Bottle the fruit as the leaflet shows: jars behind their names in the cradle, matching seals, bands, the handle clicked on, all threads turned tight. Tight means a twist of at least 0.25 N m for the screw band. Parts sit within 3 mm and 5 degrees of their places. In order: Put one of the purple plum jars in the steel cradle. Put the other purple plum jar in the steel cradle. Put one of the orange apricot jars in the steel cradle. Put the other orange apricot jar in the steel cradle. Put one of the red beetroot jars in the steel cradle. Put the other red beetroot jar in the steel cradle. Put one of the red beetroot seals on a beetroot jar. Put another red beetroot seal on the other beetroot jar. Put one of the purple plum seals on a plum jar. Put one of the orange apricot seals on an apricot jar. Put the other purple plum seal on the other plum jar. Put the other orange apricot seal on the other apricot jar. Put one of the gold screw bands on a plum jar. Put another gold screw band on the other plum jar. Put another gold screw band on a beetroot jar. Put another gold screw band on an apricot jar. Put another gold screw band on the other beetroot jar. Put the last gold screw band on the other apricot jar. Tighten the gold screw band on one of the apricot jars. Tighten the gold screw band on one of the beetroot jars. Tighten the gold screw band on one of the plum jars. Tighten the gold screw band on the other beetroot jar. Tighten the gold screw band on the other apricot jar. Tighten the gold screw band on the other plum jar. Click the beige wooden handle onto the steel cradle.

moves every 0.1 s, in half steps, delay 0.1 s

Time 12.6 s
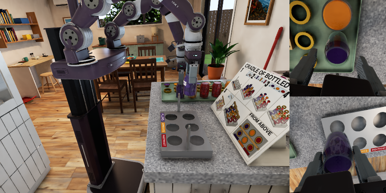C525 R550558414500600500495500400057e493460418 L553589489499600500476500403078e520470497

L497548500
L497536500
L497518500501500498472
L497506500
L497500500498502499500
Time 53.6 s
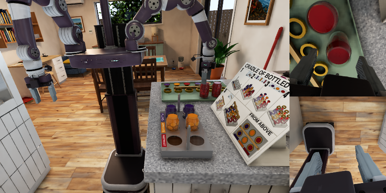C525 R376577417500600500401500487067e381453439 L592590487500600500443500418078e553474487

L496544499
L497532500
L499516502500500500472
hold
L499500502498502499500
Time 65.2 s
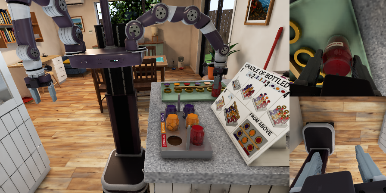C525 R376577417500600500401500487067e380453439 L611599486501600500442500419057e562493486

L499500502500500500490
hold
L498498503
L498488503
L497474500
L500444500500498500500
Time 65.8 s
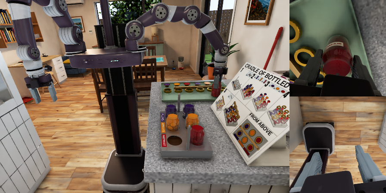C525 R376577417500600500401500487067e380453439 L611598486500600500442500419057e562492486

L497418500500496500500
L496398502500494500500
L497386500500492500500
L499384502500490500500
L495390496500490500500
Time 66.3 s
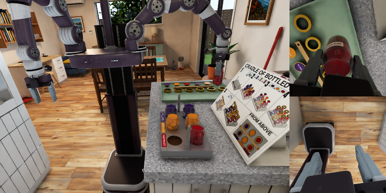C525 R376577417500600500401500487067e380453439 L611574486501600500446500416057e557476486

L479418474499492502500
L461448449499492502500
L444474428500492500500
L434488414500492500500
L430494410499492502500
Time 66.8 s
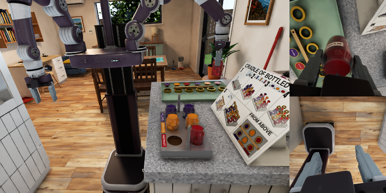C525 R376577417500600500401500487067e380453439 L602559474501600500453501412057e547460481

L430496413499490502500
L430496413499490502500
L430494413499492502500
L431494411499492502500
L430496410499492502500
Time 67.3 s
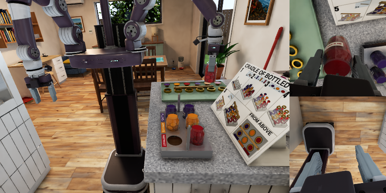C525 R376577417500600500401500487067e380453439 L583559449500600501461501408057e537454468

L430496413497492500500
L430496413498492499500
L428494412500492500500
L430494410499492502500
L431496411497490500500
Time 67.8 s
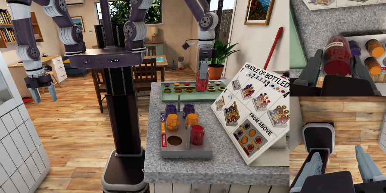C525 R376577417500600500401500487067e381453439 L564559425501600501469502405057e527452456

L432496414497490500500
L430494413497492500500
L430494410499492502500
L430496413499492502500
L430496413497492500500
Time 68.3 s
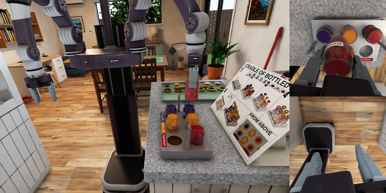C525 R376577417500600500401500487067e381453439 L546559401500600501477501403057e518453443

L431496411497492500500
L432496414497492500500
L435502419497492500500
L444512431497492500500
L465534457497490500500
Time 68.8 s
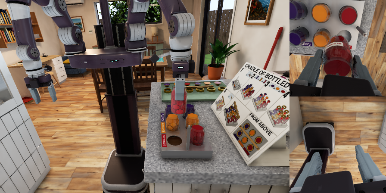C525 R376577417500600500401500487067e381453439 L528561378500600501485501401057e509460430

L488556483499490502500
L497570498499492502500
L499570502498492499500
L499558502498494499500
L499542502500496500500
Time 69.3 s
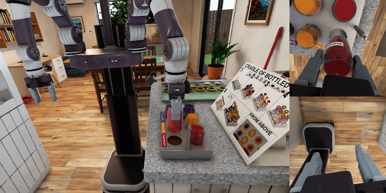C525 R376577417500600500401500487067e380453439 L525578374500600501493501400057e508472422

L498520503500496500500
hold
L500496503
L500496503
hold
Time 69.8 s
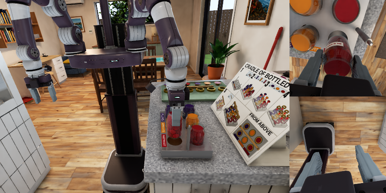C525 R376577417500600500401500487067e380453439 L525583374500600501495501400057e509476420

hold
hold
hold
L499494504
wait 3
L499506502
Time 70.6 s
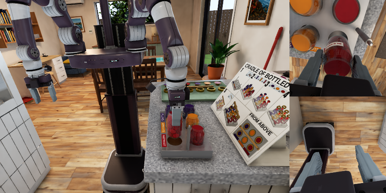C525 R376577417500600500401500487067e380453439 L525582374500600501495501400057e509476420

L499516502
L498524503
L498530503
L498532503
L500532503
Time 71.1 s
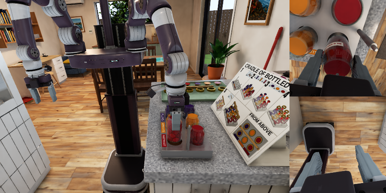C525 R376577417500600500401500487067e380453439 L525588374500600501495501400057e510480419

L500536503
L498538503
L499528502
L498512503
L498500503
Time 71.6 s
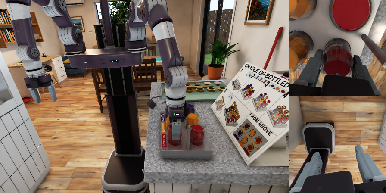C525 R376577417500600500401500487067e380453439 L525599374500600501495501400057e510488417

hold
hold
hold
L498502503500502500510
L498500503
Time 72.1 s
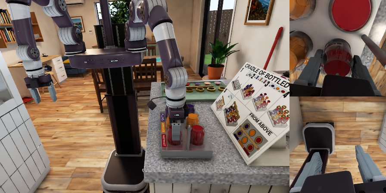C525 R376577417500600500401500487067e380453439 L525599374500600501495501400057e510489416

hold
R502498501500500500496 L500494500
R519498494 L500482500
R542498484500502500500 L500468503499502502500
R569498474500504500500 L500452503500506500500
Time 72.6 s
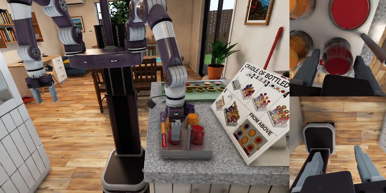C525 R377577416500600500401500487063e382453438 L525598374500600500494500400067e510488417

R588498466500506500500 L499438502500514500500
R595498463498506499500 L497422498500540500500
R597498463500506497500 L493416490500570500496
R599498461500506497500 L478438459500590500500
R597500460500506497500 L467470431503592500500
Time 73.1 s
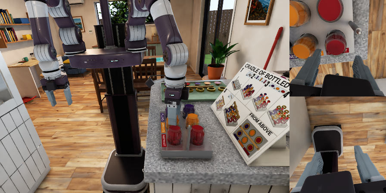C525 R404576405499600500400499493063e398456435 L524579371500600499456499410063e508475421

R598500458498506499500 L465490427503580500500
R598500458498506499500 L470498440500562500500
R600498460500504497500 L481498468498534499500
R597496463500504497500 L492496494498510499500
R599496464498506499500
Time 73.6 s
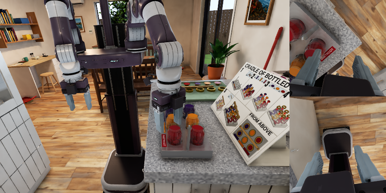C525 R431577393499600501400499498063e415462432 L517577356501600500415501448063e503482414

R597498463498506499500
R598498458500506497500 L499498502
R593498459500506497500
R577500467
R553500479497502498500
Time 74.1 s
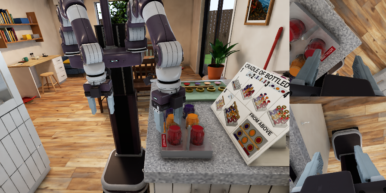C525 R457576383499600501400499504063e429474430 L517577356500600500415500448063e503482414

R526498492497502498500
R506496499
hold
hold
hold
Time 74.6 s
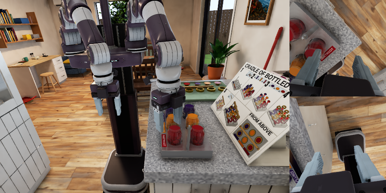C525 R462576380500600500400500505063e432479429 L517577357501600500415500448063e503482414

hold
R499498502
R497498500
hold
hold
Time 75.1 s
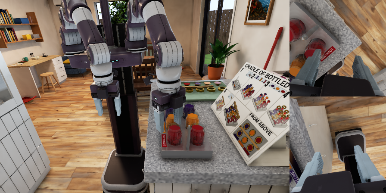C525 R463576380500600500400500505063e432479429 L517577356500600500415500447063e503482414

hold
B498500500
B494499500
B487498500
B479498500
B472497500
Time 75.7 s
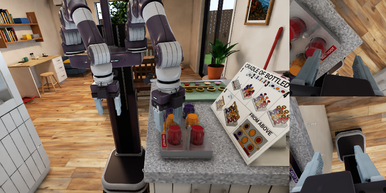C525 R462577382500600500400500505063e432479432 L517577358500600500415501447063e503482417

B465496500
B459496499
B454495499
B448494500
B444494500
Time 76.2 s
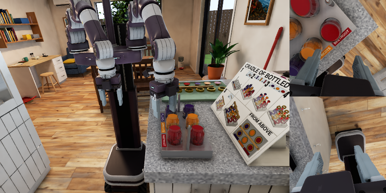C525 R461576403500600500400500505063e431479452 L516577379500600500415500448063e502482437

B439494500
B436493500
B433492500
B432493499
B429493499
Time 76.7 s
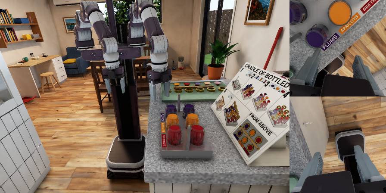C525 R460576437500600499400500505063e429479486 L514576414500600500415500448063e500482471

B429492500
B430492500
B430492500
B433493500
B434493500
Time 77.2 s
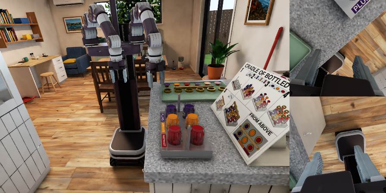C525 R457576476500600499400500505063e427479525 L512576452500600500415500448063e498482510

B438493499
B441493499
B447494500
B452495500
B456495500
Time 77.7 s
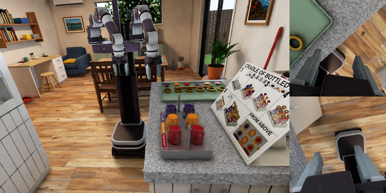C525 R455576510500600499400500505063e425479558 L510576486500600500415500448063e496483543

B463496500
B469497500
B475497500
B483498500
B490499500
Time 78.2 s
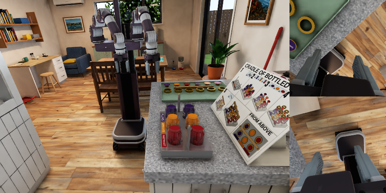C525 R455576529500600499400500505063e424479578 L509577506500600500415500448063e495483563

B496501500
B501507504
B504516510
B505525516
B506534521
